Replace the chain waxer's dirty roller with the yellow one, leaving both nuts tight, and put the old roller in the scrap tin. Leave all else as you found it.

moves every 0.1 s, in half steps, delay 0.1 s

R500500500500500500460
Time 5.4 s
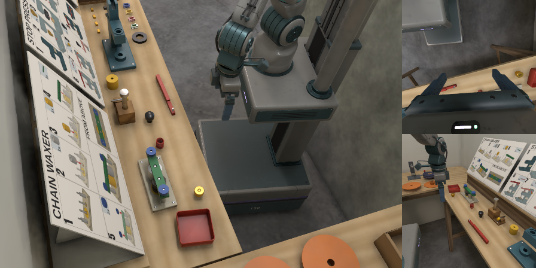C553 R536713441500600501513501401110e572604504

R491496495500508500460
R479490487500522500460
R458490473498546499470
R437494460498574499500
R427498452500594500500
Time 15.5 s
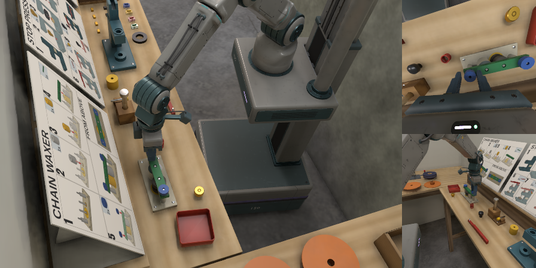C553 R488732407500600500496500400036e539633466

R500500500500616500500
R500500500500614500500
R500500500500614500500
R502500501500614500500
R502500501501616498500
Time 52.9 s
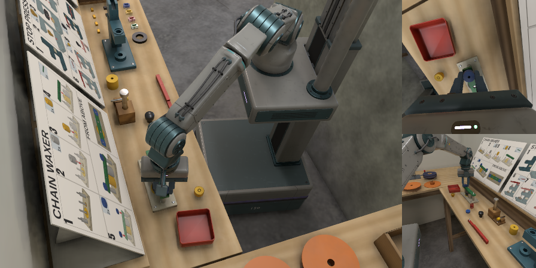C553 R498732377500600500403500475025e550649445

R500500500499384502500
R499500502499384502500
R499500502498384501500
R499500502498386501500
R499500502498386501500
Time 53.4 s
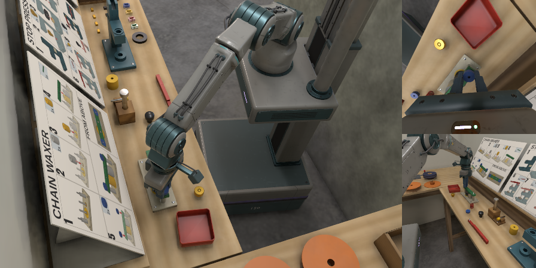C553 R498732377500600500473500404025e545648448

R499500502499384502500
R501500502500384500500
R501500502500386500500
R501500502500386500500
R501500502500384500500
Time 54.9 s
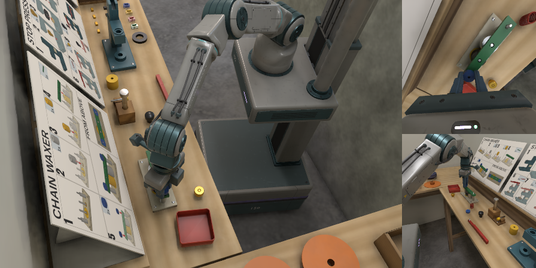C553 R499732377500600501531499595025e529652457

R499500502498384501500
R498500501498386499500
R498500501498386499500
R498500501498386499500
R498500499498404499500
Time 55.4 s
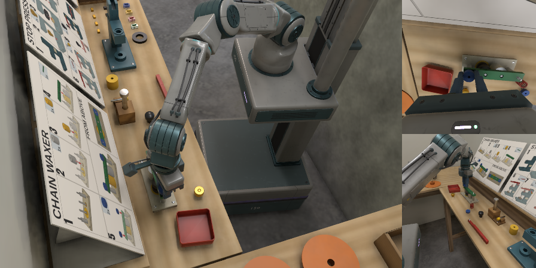C553 R499732377500600501442500581025e526654459

R498500499498428499500
R500500500498442499500
R500502500500446500500e480518511
R500500500500460500500e473528515
R498500501498480499500
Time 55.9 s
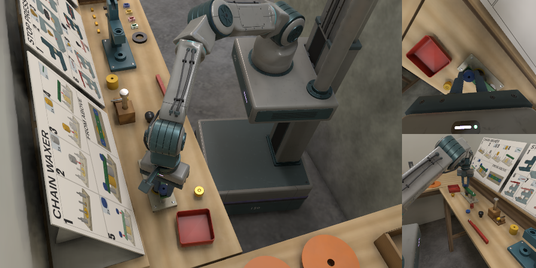C553 R499732377500600501406500533025e522657460

hold
hold
R498500501500502500511
hold
hold
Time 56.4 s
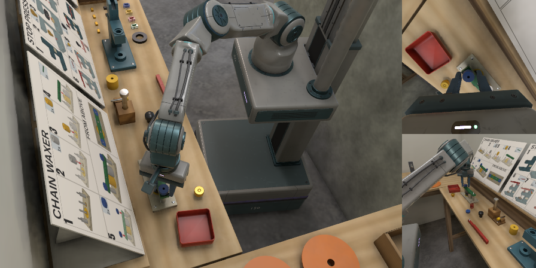C553 R499732377500600501404500528036e520660462

R502500499
R502500499500508500500
R502500501500546500500
R500500500500588500500
R500498500500610500500
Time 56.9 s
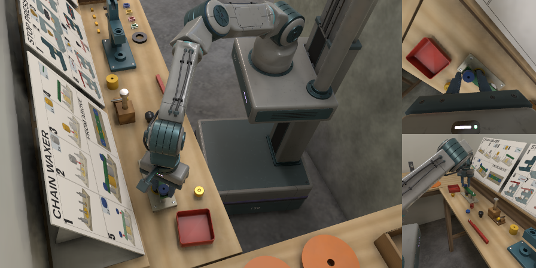C553 R499732377500600500412500548036e520659461

R500498500500614500500
R500500500500614500500
R499500502500616500500e511488497
R500498500500616500500
R500498500500614500500
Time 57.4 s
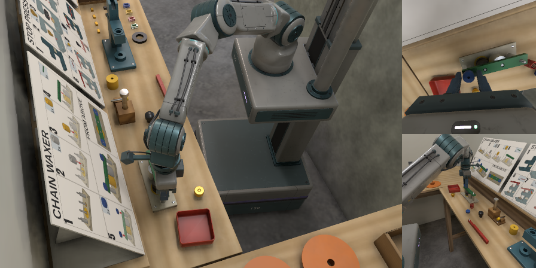C553 R499732377500600500507500600036e525655459

R500498500500614500500
R499500502501616498500
R500500500501616498500
R500498500500614500500
R502498501500614500500
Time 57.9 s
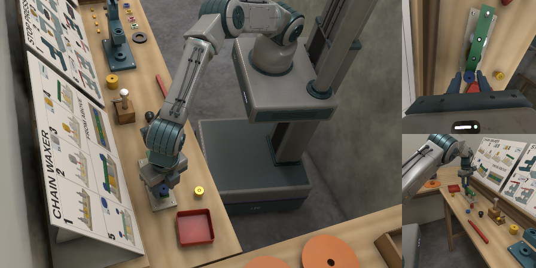C553 R499732377500600500589500545036e530652457

R499500502500614500500
R500500500500614500500
R500500500501616498500
R500500500501616498500
R500500500500614500500
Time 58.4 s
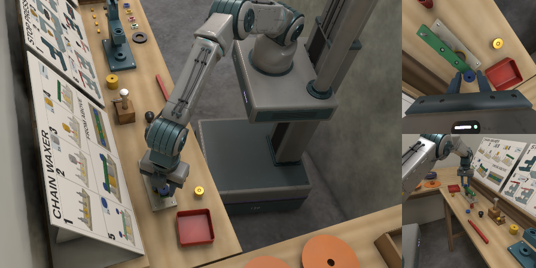C553 R498732377500600500589500455036e534650455

R500498500500614500500
R501498502500614500500
R499500502501616498500e512496493
R500500500501616498500
R500500500500614500500
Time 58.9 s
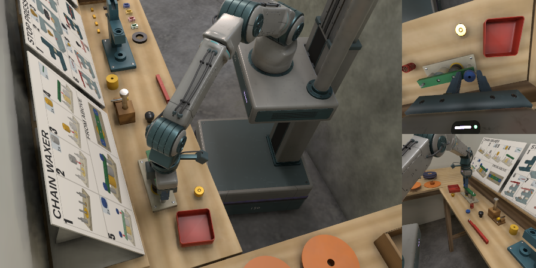C553 R498732377500600500497500400036e539648451

R500500500500614500500
R502498501500614500500
R499500502500616500500
R500500500500616500500
R500500500501614498500
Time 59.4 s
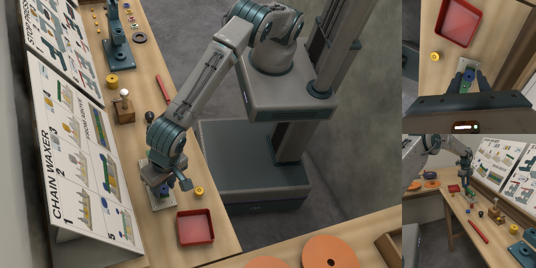C553 R498732378500600500412500452036e545648448

R500500500501614498500
R500500500500610500500
R500500500500586500500
R499500502500560500500
R500500500500546500500
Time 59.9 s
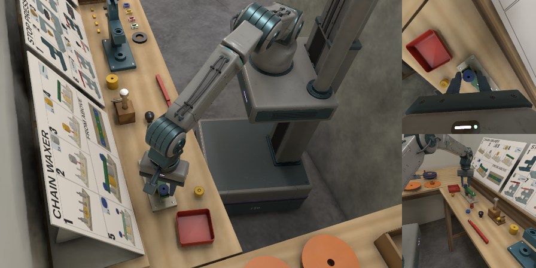C553 R498732378500600500406500533036e549648445

R500498500500542500500
R501502502500540500500e524508484
R499500502500530500500e532512478
R502498499500514500500
hold
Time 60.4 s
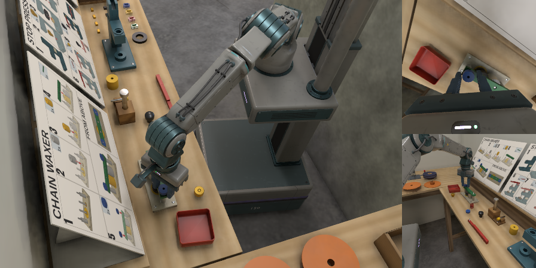C553 R498732377500600500419500559036e554650442

hold
R500502500500500500464
hold
hold
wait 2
R499500502500470500500
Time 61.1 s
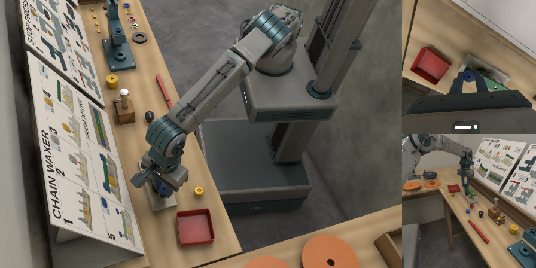C553 R498732377500600500419500559027e554650442

R499500502499426502500
R499500502499396502500
R499500502499386502500
R499500502499386502500
R500500500499386502500
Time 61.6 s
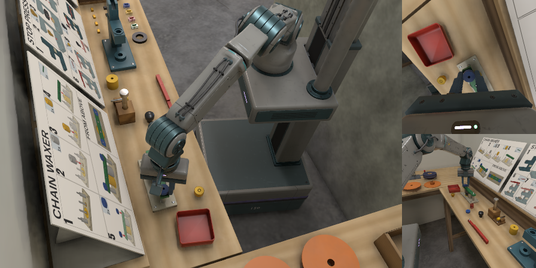C553 R498732377500600500401500488027e550649445

R500500500499384502500
R500500500499384502500
R500500500499384502500
R499498502499384502500
R499498502498386501500
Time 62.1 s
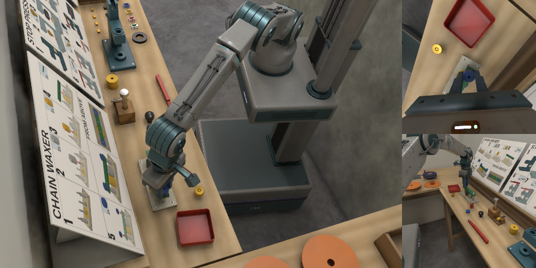C553 R498732377500600501450501413027e546648447

R499498502498386501500
R499498502498384501500
R499498502498384501500
R501498502500386500500
R501498502500386500500
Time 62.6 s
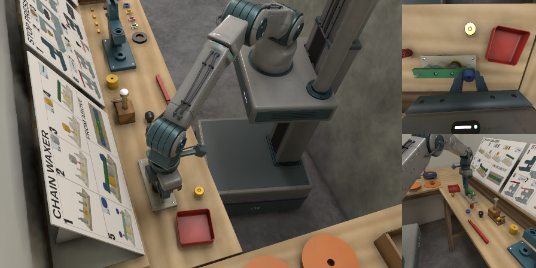C553 R498732377500600500558500418027e540648451

R501498502500384500500
R499498502500384500500
R499498502500386500500
R499498502499386502500
R499498502499386502500
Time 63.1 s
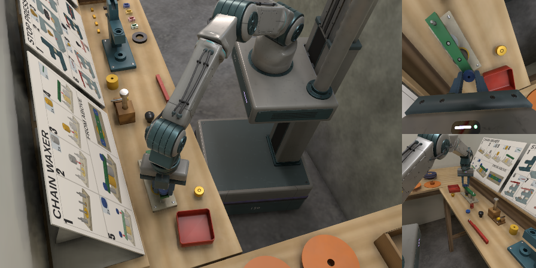C553 R499732377500600500600500498027e535649454

R499498502500384500500
R499498502499384502500
R499498502498386501500
R499498502500386500500
R498498501499384502500
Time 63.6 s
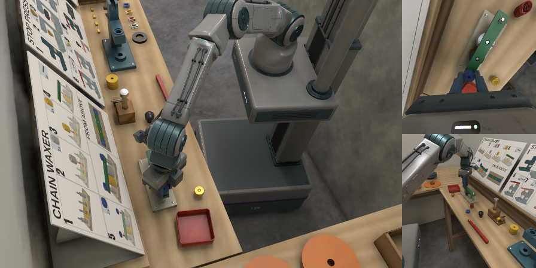C553 R499732377500600500553500585027e530651456

R498498501498384501500
R498498501498386499500
R498498501499386502500
R498498501498386501500
R498498501498400499500
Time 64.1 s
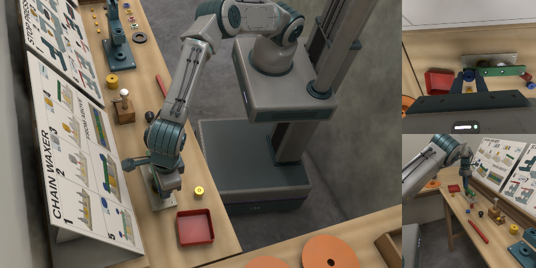C553 R499732377500600501445499584027e525655459

R498498499500426500500
R498498499500444500500
R500500500498448499500e487508509
R500500500500454500500e473526513
R498500501500472500500
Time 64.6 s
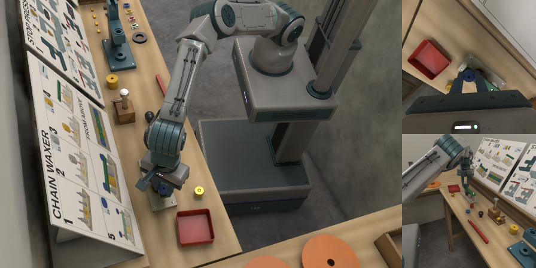C553 R499732377500600500407500536027e521658461

hold
hold
R498500501500502500510
hold
hold
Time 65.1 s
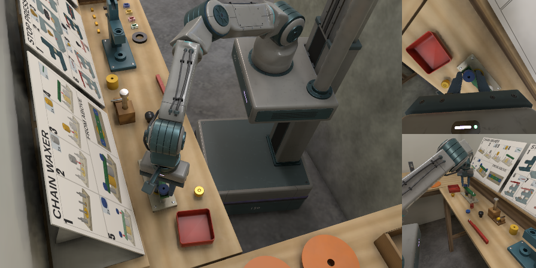C553 R499732377500600501404500528037e520659461

R502500499498528499500e499500502
R502500501500572500500
R500498500500604500500
R500498500500614500500
R500500500500616500500
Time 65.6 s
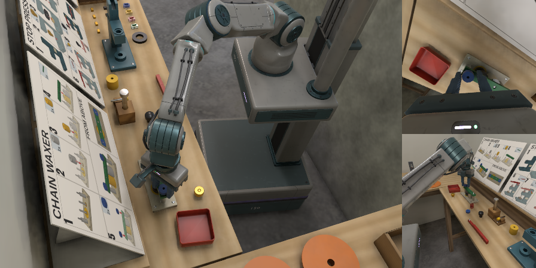C553 R499731377500600500432500574037e522657461

R500500500500616500500
R500498500500616500500
R502498501501614498500e510490495
R500498500501614498500
R499500502500616500500
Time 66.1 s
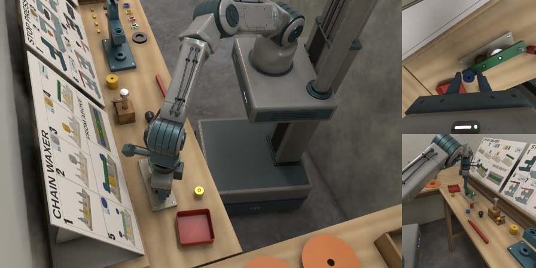C553 R499731377500600500519500598037e525654459

R502500501500616500500
R502500501500614500500
R500500500500614500500
R500500500501614498500
R500498500501616498500
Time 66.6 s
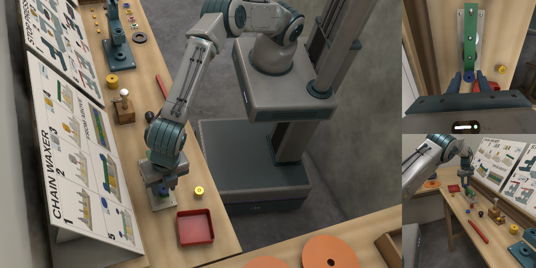C553 R499732377500600500594500534037e530651457

R498498501500616500500
R500498500500614500500
R499500502500614500500
R500500500501614498500
R502500501501614498500
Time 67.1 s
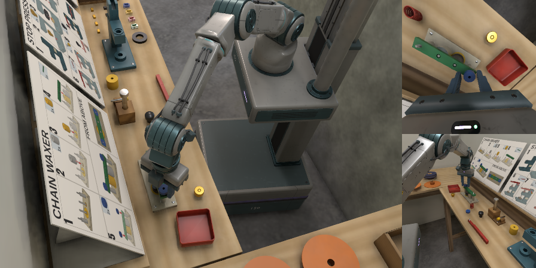C553 R498732377500600500570500429037e536649453

R500500500500616500500
R500500500500616500500
R500498500500614500500
R499500502500614500500
R502500501501614498500
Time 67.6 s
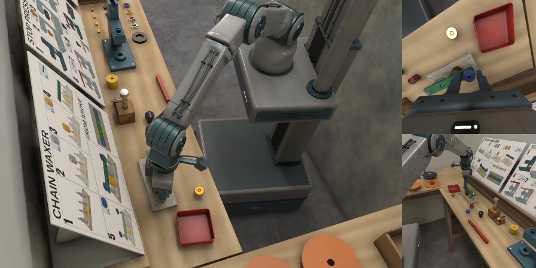C553 R498731377500600500475500403037e542648450

R500500500501616498500e515502492
R500500500500616500500
R499500502500614500500
R502500501500614500500
R500500500501614498500
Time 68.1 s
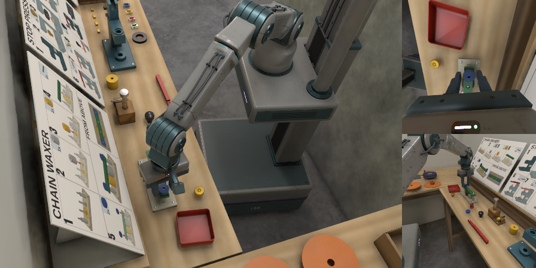C553 R498731378500600500407500463037e545648448

R500500500501596498500
R499500502500570500500
R499500502500550500500
R500500500500542500500
R500500500500542500500e516504490
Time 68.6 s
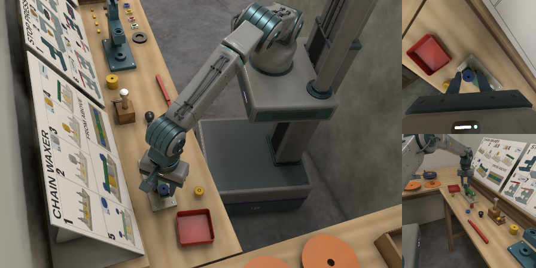C553 R498732378500600500409500541037e550648445

R500500500500536500500e534510479
R502500499500520500500
hold
hold
R499498502500500500500
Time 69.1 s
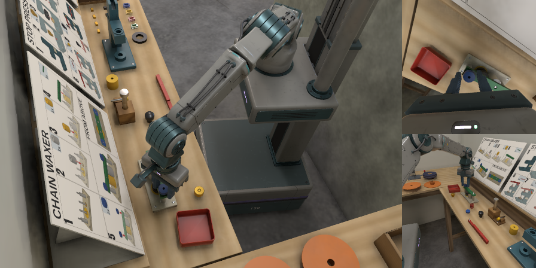C553 R498732378500600500419500559037e554650442

R500498500500500500463
hold
hold
hold
R499500502500486500500
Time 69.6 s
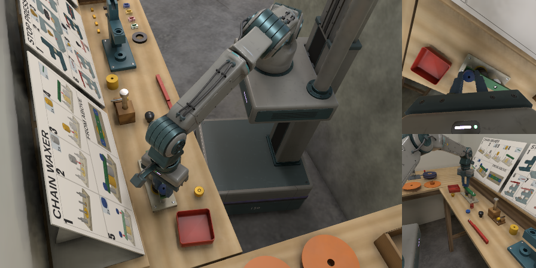C553 R498731377500600500419500559026e554650442

R499500502499446502500
R499500502499406502500
R499500502499388502500
R499500502499386502500
R499500502499384502500
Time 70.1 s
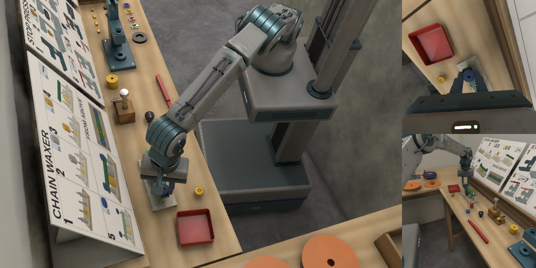C553 R498731377500600500400500497026e551649444

R500500500499384502500
R500500500500386500500
R500500500499386502500
R500500500499384502500
R499500502500384500500
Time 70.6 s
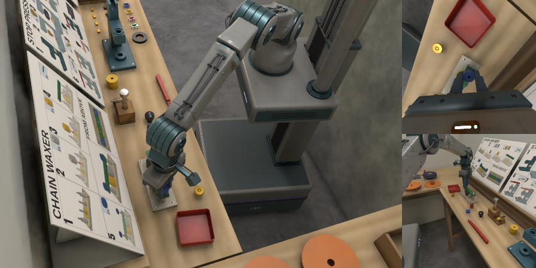C553 R498731377500600500452500412025e546648447

R499500502500386500500
R499500502500386500500
R501500502500384500500
R501500502500384500500
R501500502500386500500
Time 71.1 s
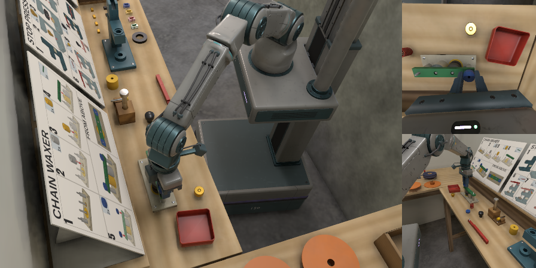C553 R499731377500600500560500420025e540648451

R499500502500386500500
R499500502499384502500
R499500502499384502500
R499500502499386502500
R499500502499386502500
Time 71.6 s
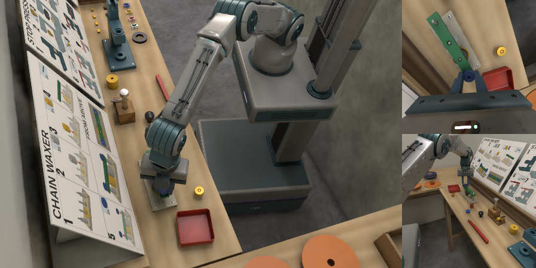C553 R499731377500600500600500500025e536649454

R499500502499384502500
R499502502499384502500
R499502502499386502500
R499502502499386502500
R499502502499384502500
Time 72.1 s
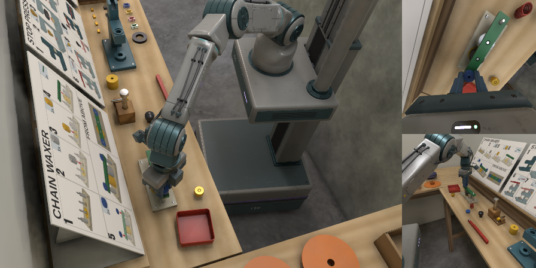C553 R499731377500600501551499586025e531651456

R499502502498384499500
R499502502498386499500
R499502502500386500500
R499500502499384502500
R499498502500392500500
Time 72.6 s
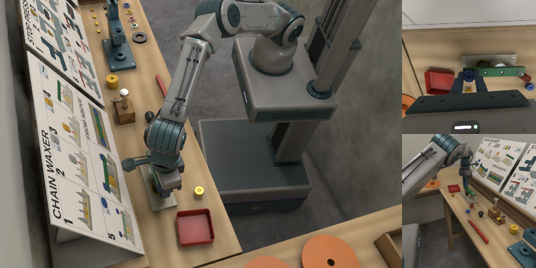C553 R499731377500600500452500588025e526654459

R499496502500418500500
R498496501500440500500
R499496502500450500500
R500498500500452500500e483516507
R500498500500462500500e473528513
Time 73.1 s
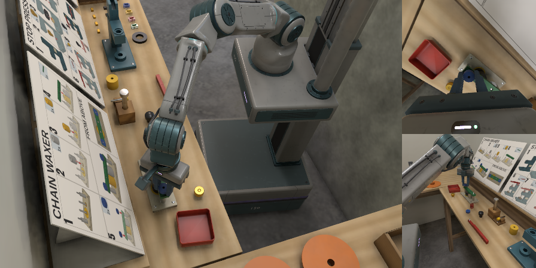C553 R499731377500600500409500541025e523656460

hold
R499498502500496500500
hold
hold
R499484502500504500500
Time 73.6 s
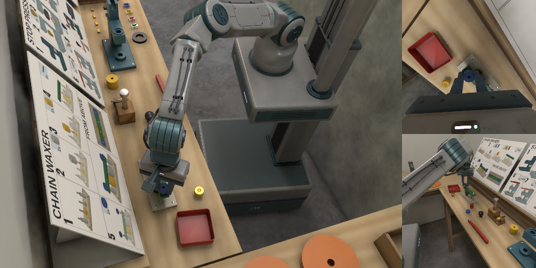C553 R499730377500600500404500529025e520659462

R505470506500510500500
R528470523500528500500
R554484544500550500500
R574502560500576500500e508428555
R580514566501594498500
